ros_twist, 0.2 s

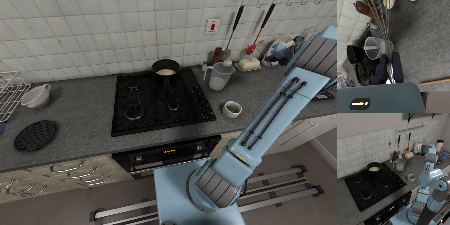R 527 -465 233, 68 17 -71, -26 -85 -45, 14. Base. Camera 13 171 597, 60 -11 -79, -19 -98 0

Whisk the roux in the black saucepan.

twist: {linear: {x: -0.058, y: -0.128, z: -0.260}, angular: {x: -0.66, y: 0.02, z: 0.71}}
gripper: {position: 0.000}
cmd_vel: {linear: {x: 0.000, y: 0.000}, angular: {z: 0.00}}
